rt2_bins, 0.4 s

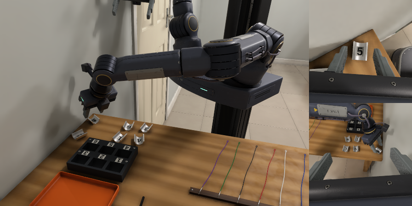R 421 -101 360, 56 50 -66, 71 -70 7, 110. L 615 -65 47, 3 -54 -84, -100 -5 0, 48. Camera 883 630 455, -55 -70 -46, -79 61 1

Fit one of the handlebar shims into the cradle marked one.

0 128 128 128 128 128 128 0 128 128 116 128 128 128 144
